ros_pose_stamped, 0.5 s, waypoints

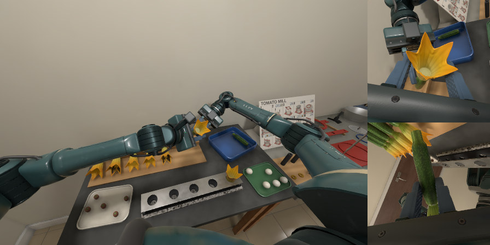R 492 -208 172, -25 83 -50, -67 -52 -53, 22. L 434 -195 235, 39 -84 -37, -78 -8 -62, 52. Base. Head -18 37. Camera 112 -27 536, 76 -25 -60, -31 -95 0
right_pose: {position: {x: 0.4921, y: -0.2075, z: 0.1724}, orientation: {x: -0.825, y: 0.266, z: 0.283, w: 0.411}}
right_gripper: {position: 0.0224}
left_pose: {position: {x: 0.4342, y: -0.1954, z: 0.2353}, orientation: {x: 0.489, y: -0.668, z: 0.550, w: 0.112}}
left_gripper: {position: 0.0519}
base: {forward: 0.0000, left: 0.0000, turn_left: 0.000}
head: {pan: -0.318, tilt: 0.645}

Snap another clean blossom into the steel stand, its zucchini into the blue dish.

right_pose: {position: {x: 0.4921, y: -0.2075, z: 0.1725}, orientation: {x: -0.825, y: 0.266, z: 0.283, w: 0.411}}
right_gripper: {position: 0.0167}
left_pose: {position: {x: 0.4343, y: -0.1953, z: 0.2364}, orientation: {x: 0.489, y: -0.668, z: 0.550, w: 0.112}}
left_gripper: {position: 0.0441}
base: {forward: -0.0001, left: 0.0000, turn_left: 0.000}
